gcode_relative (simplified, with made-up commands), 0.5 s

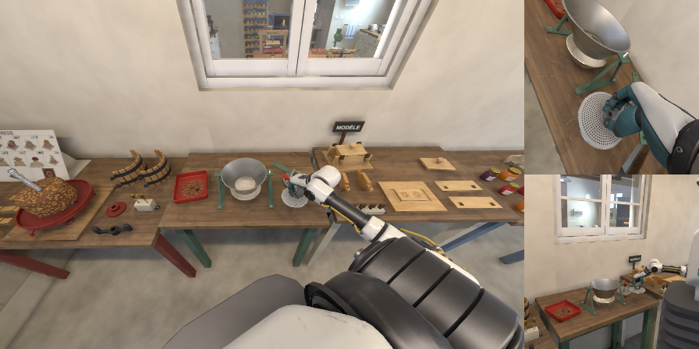R 408 -406 119, 0 -1 -100, 99 11 0, 9, tips 14 33 124, 27 57 126, 5 57 125, -10 42 57, -22 41 52. Base. Head -29 47. Camera 60 -42 760, 60 -33 -73, -48 -87 0

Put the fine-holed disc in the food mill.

G91 G1 X52.6 Y64.6 Z77.2 A0.0 B0.2 C6.5 S0.0
M100 (ring) -1.0 0.5 0.0
M100 (little) -0.5 1.3 -1.2
